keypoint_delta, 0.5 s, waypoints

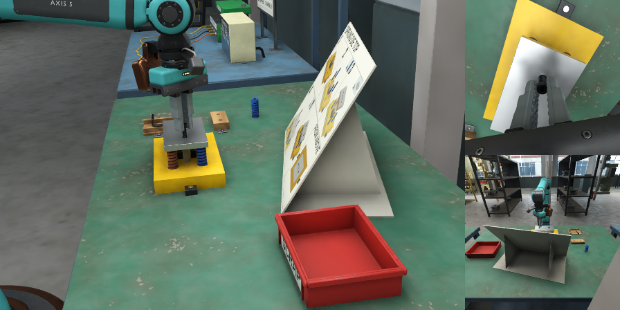R -121 352 1031, 0 100 0, -72 0 -69, 12. Camera 465, -2 38 92, 100 6 0

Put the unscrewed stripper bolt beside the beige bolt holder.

R518471582495500487505500514
